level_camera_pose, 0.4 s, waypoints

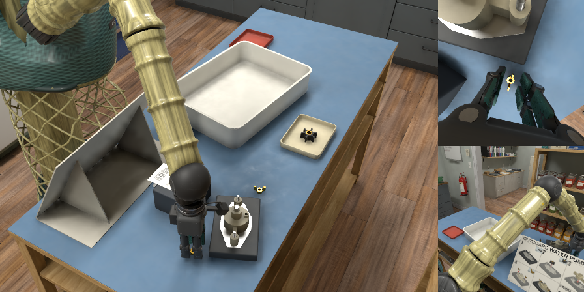R -60 958 708, 0 100 1, -12 1 -99, 32. Base. Camera 989, 0 67 75, 100 0 0
R485739427500600501488501401032 B500500500

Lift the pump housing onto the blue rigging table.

R485738427500600501490501401048
